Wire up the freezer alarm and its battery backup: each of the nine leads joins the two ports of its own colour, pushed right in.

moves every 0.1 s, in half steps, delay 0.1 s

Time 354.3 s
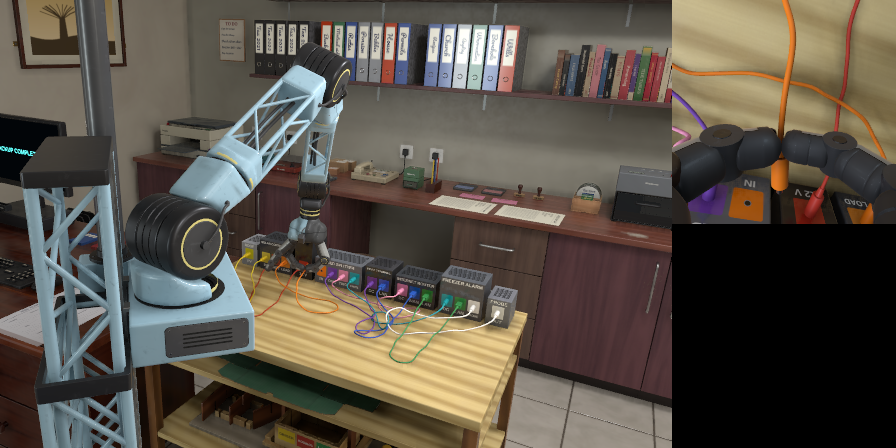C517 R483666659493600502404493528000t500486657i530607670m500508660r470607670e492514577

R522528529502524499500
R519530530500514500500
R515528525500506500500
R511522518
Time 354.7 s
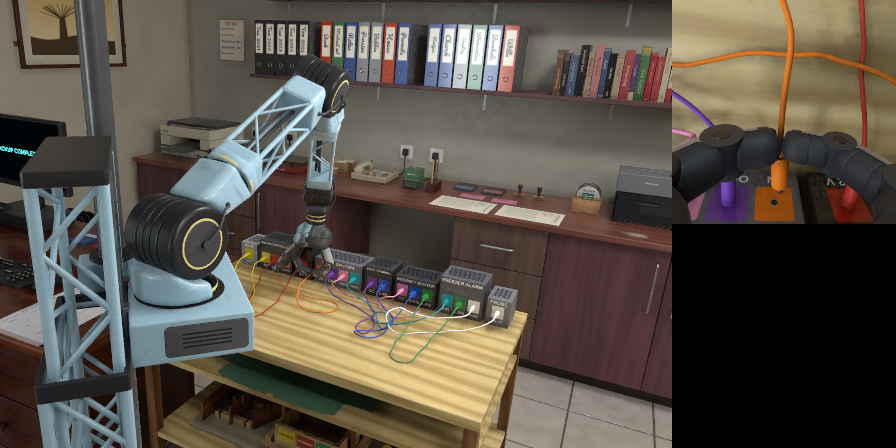C517 R486671664493600502409493540000t500486657i530607670m500508660r470607670e492519581

R505510509t500502499i500499501m500496498r500499501
hold
R500500500
Ri500500499r500500499
Ri500502499m500495498r500502499
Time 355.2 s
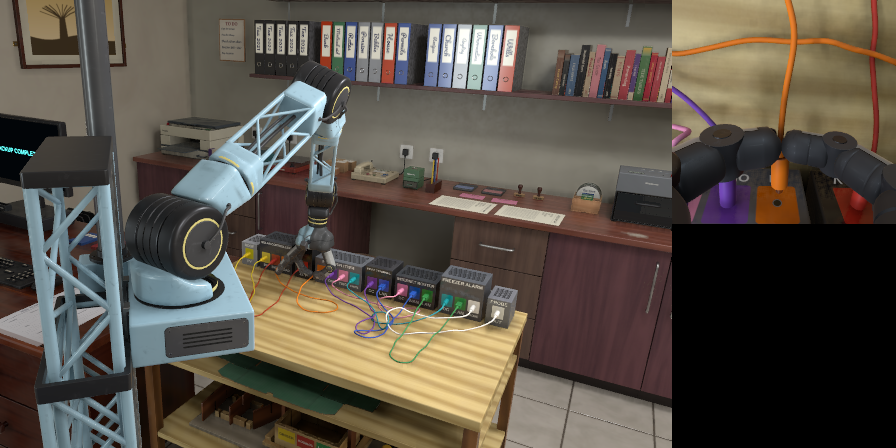C517 R487674666493600503409493540000t500486657i530606671m500508660r470606671e492522583

R504498507i500503498r500503498
R508496514500502500500t500503499i500504497r500504497
R509500516i500503498m500495497r500503498
R506506513i500504498r500503498
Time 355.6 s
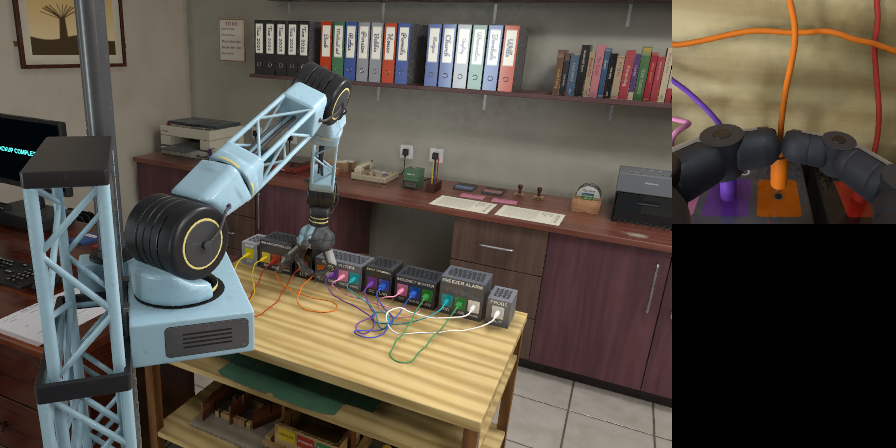C517 R489673668493600503409493541000t500486657i530609669m500508660r470609669e492523583

R505510511r500503498
R505508511i500501499
R505506509500498500500i500502499
R505502509502496499500
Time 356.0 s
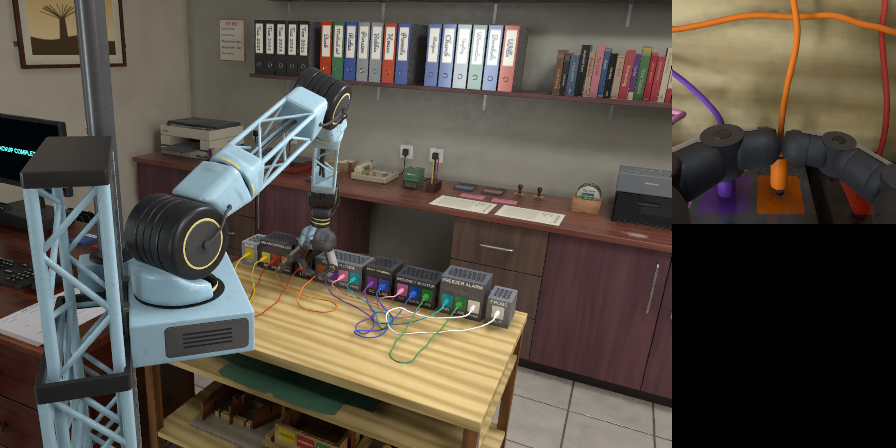C517 R489675670493600502409493541000t500486657i530613667m500508660r470612666e493526585

R505500511504496499500i500501499r500501499
R505498511504496499500t500503498i500502498m500494497
R503498512t500504498i500502498m500493496
R503498512502498501500i500499500m500492496
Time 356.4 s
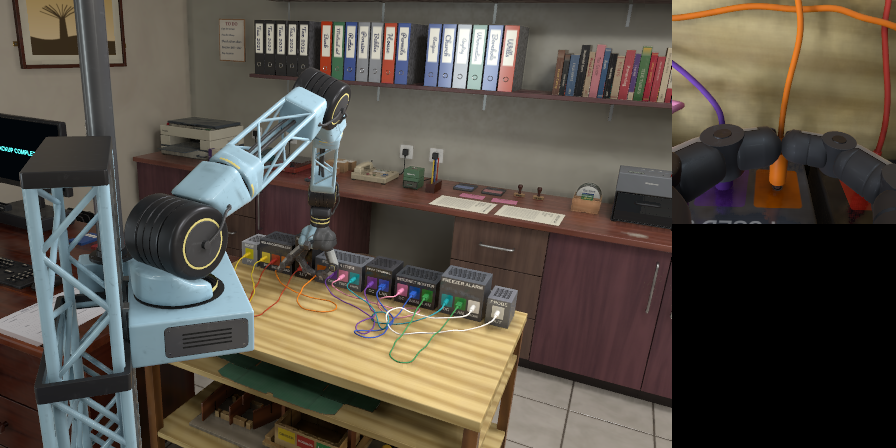C517 R490675671494600503408493539000t500486658i530615665m500508660r470613666e492526585

R504498514502498501500t500505497r500500501
R506496515t500506497i500497502m500491495r500499501
R507498519m500490494
R508498523t500507496
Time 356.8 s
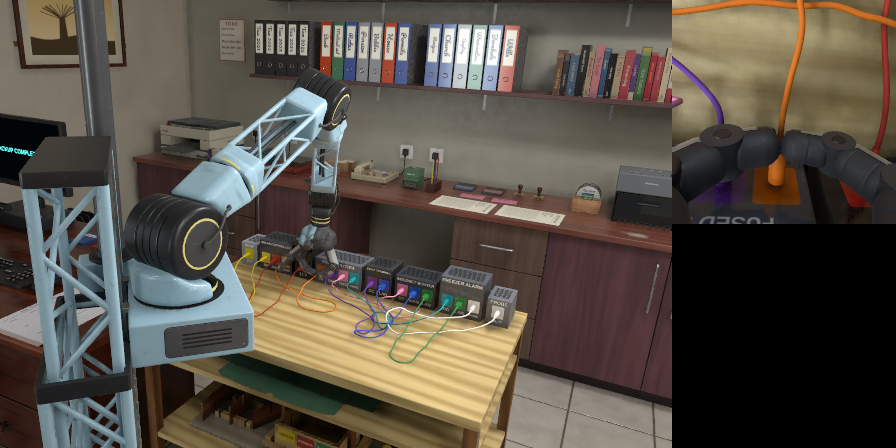C517 R490675672494600504408493539000t500486658i530613666m500508660r470612667e493527585

R511498526i500499501m500489494r500499501
R512498528t500508496i500498501m500488493r500498501
hold
Rt500509495i500498502m500486492r500498501
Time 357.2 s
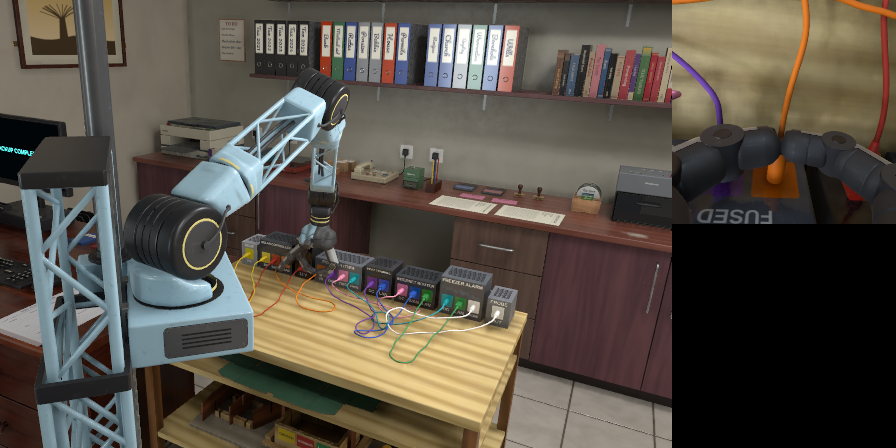C517 R490674673495600505408494539000t500486658i530611667m500508660r470610668e492526586

Rt500510494i500498502m500485491r500499501
hold
Rm500485490r500498501
R508500514t500507495i500503498m500490493r500502498
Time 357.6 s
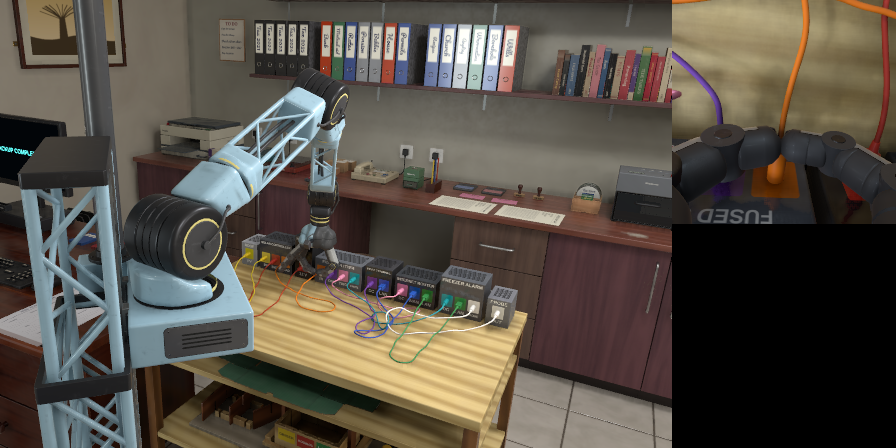C517 R490674673495600505408494539000t500486659i530609669m500508660r470609669e492526586

R504500507t500500498i500510492m500501497r500506496
R501500504t500495500i500513490m500509499r500508495
R500498500t500494500i500512490m500510500r500507495
R501498498t500493500i500508494r500508494
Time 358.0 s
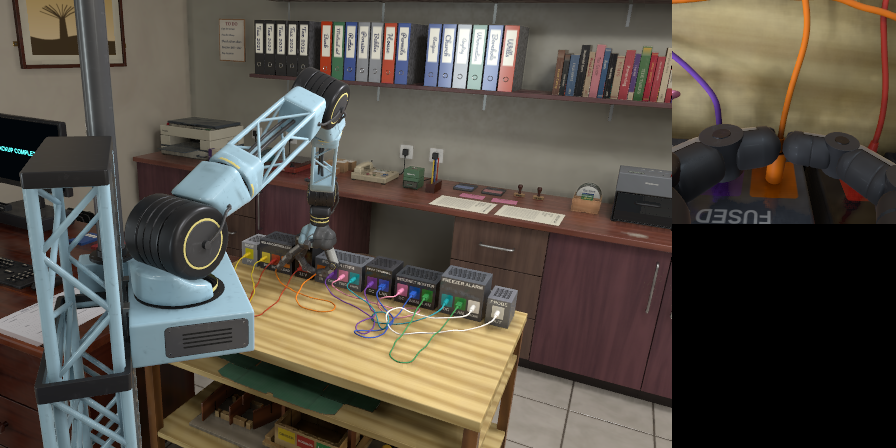C517 R490674673495600505408493538007t500484658i530621660m500514659r470616664e492526585

R503496497t500494500r500509493
R501498498r500510491
Rr500507494
Rt500501500r500506494
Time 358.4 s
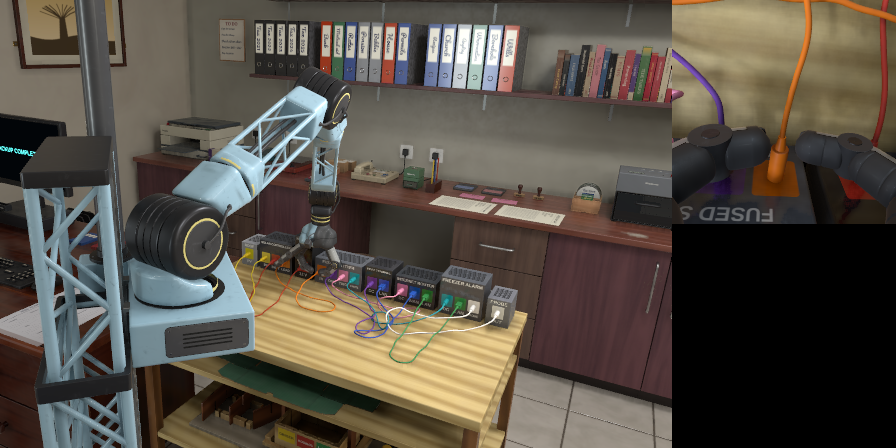C517 R490674673494600505408493538016t500478658i530625657m500518660r470626656e493526585

Rr500506493
R500498500t500502500r500502498
R499490498
R499482496r500498502
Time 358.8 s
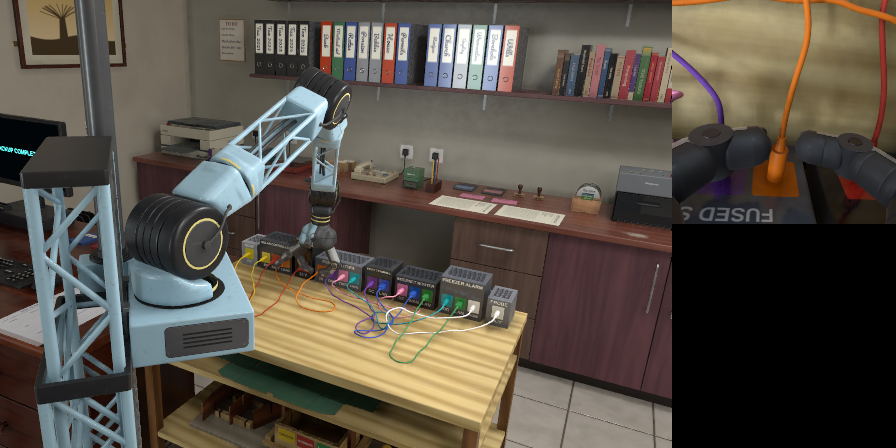C517 R490673673494600505408492538015t500480658i530625657m500518660r470630651e493525584

R498468494r500496504
R498456492t500498500m500502500r500496504
R501442481t500494500m500505500r500497503
R506436463t500491500m500509500
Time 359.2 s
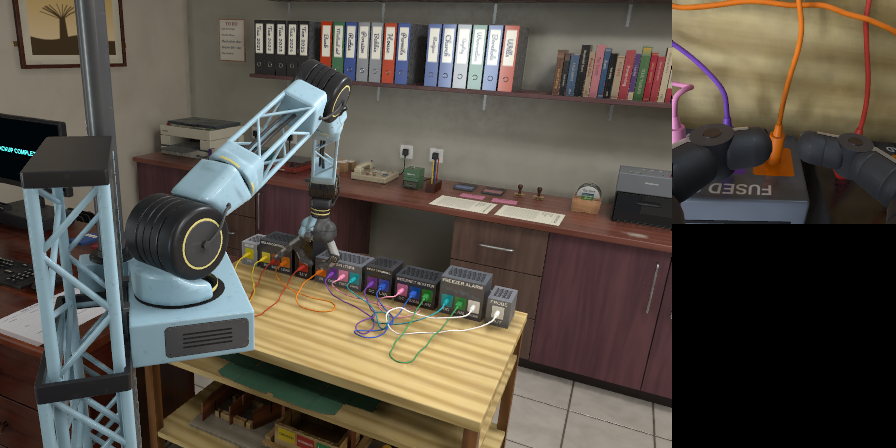C517 R489665671494600505408492538018t500478658i530625657m500520660r470626656e492519581

R515434442t500489501m500511500
R522442421498502499500t500488500m500512500
R530456407497504497500t500488504m500511504
R533470400497506497500t500489508m500511509
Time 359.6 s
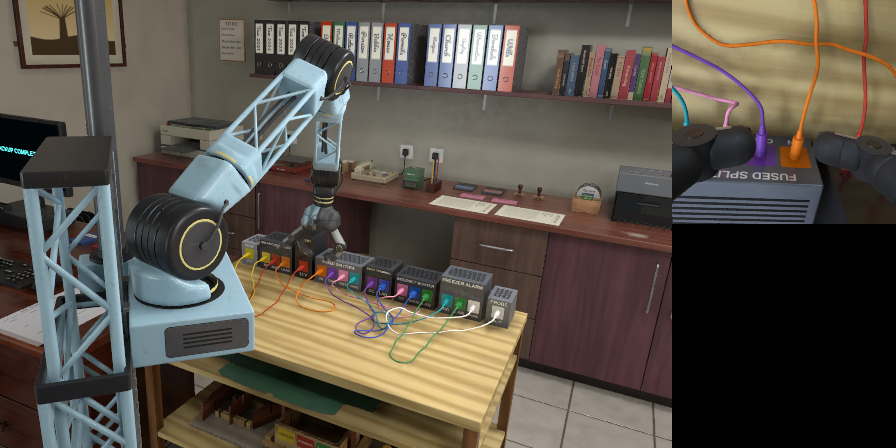C517 R494653656495600505408494539044t500466658i530625657m500533661r470625656e493504569

R536480397495506497500
R537486399495506497500
R534488406495506497500
R531490415495504497500
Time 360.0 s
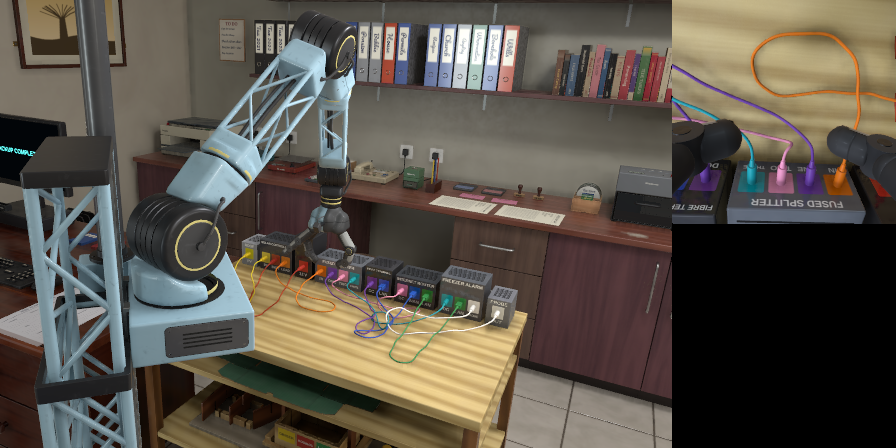C517 R501649635498600503410497543059t500458667i530625657m500541669r470625656e494494557

R527490426495504497500
R522492438497504497500
R518494452t500499500
R511496464498502499500
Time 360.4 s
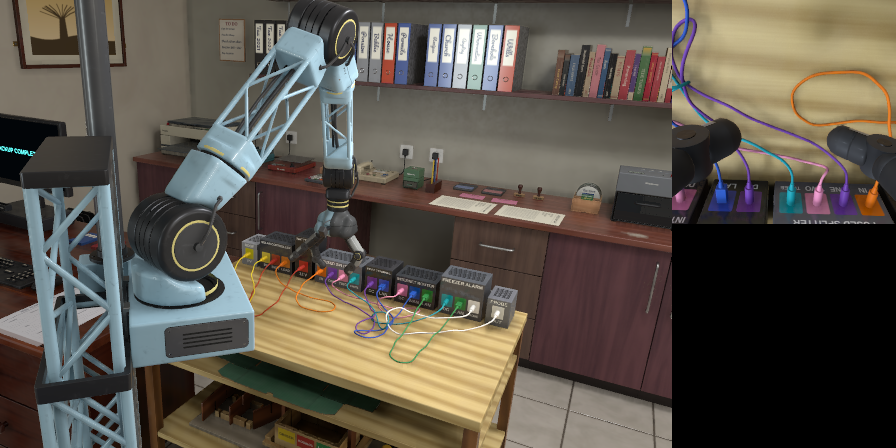C517 R506648622500600501411499545059t500458667i530625657m500541669r470625656e494488550

R507498479
hold
hold
hold
R497504518t500504495m500496495
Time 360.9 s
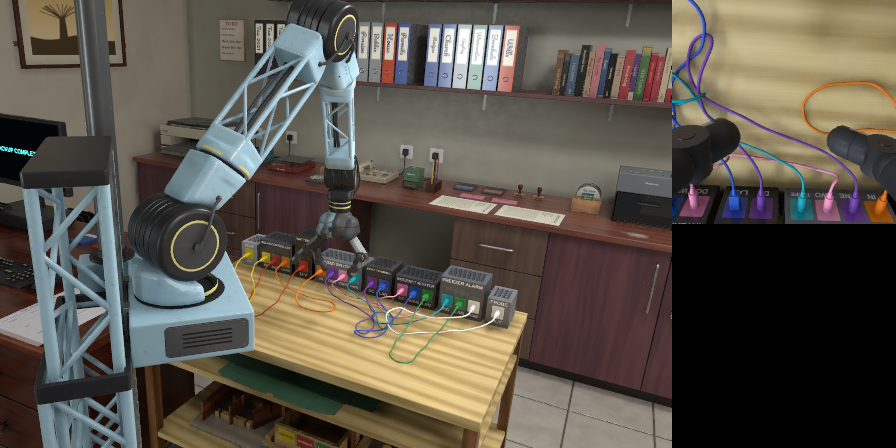C517 R507647619500600500411500546060t500457667i530625657m500541669r470625656e493487548

R494510537t500507491m500493491
R489518557502498499500t500510492m500491492
R487520568504494501500t500509495m500490496
R484524579506494500500m500490499
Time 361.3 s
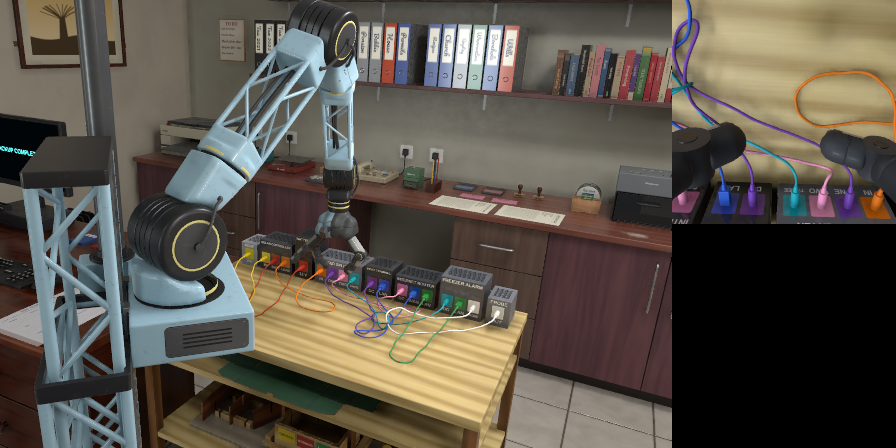C517 R505650628500600501411500545044t500465659i530625657m500532661r470625656e494492555

R484526592508494500500t500504499m500489499
R479532599508494500500t500503500m500495499
R481532598508494500500t500503501m500495500
R484536592t500505501m500495500
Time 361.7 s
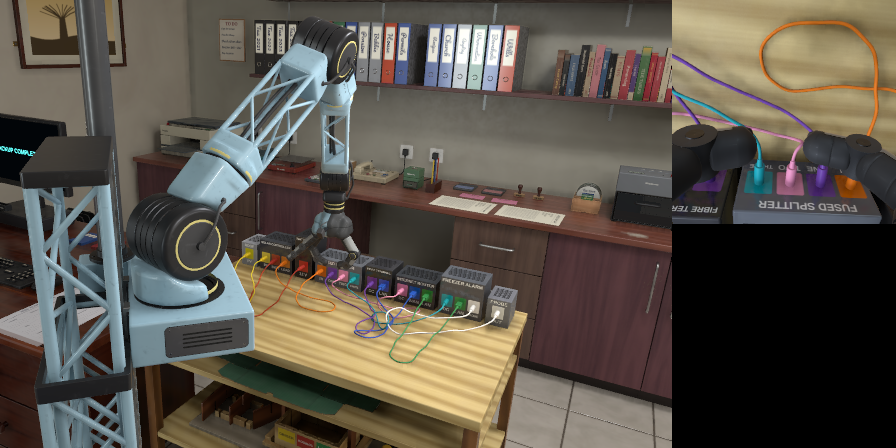C517 R502655644499600505409498541029t500470657i530625657m500522660r470625656e495500563

R484540585504498499500
R488546570t500505500
R492548554t500504500
R497546536t500504500
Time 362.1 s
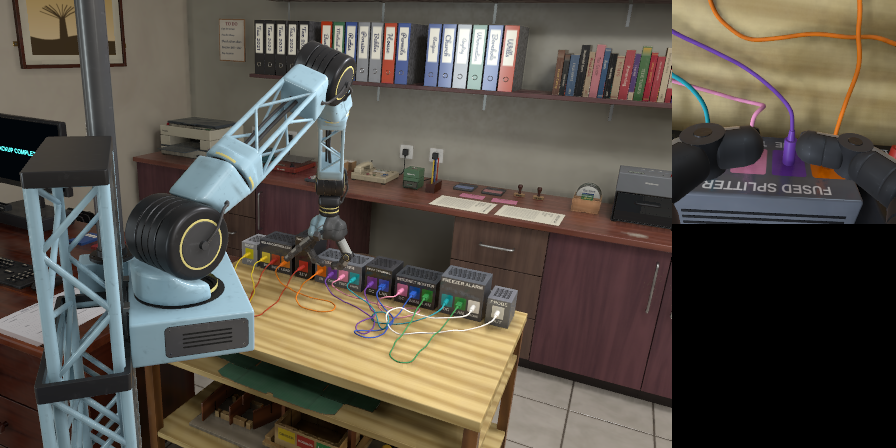C517 R499665663499600506408497540019t500476658i530625657m500518660r470625656e494515577

R500542523t500501500
R501534510t500501499i500499501m500497499r500498502
R501526502i500499500m500500501r500499501
R502512501t500501500m500499500
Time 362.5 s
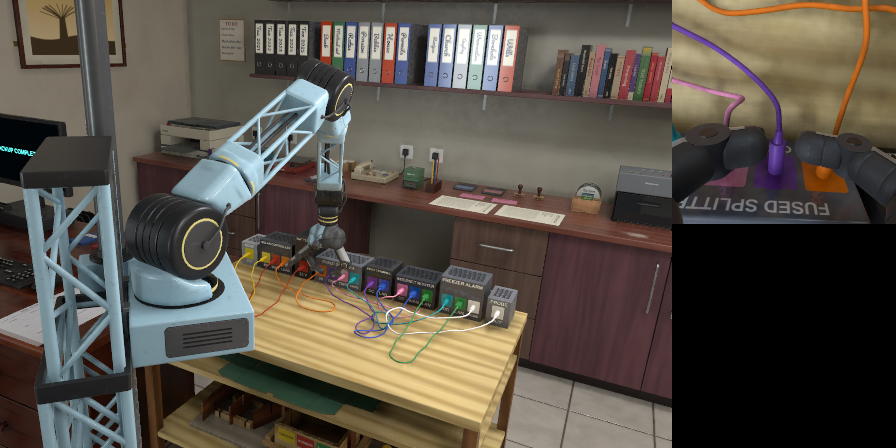C517 R498673667500600507408497540015t500478658i530625657m500516659r470625657e494522581

Rt500502500i500501499m500501500
Rm500501500
hold
hold
hold
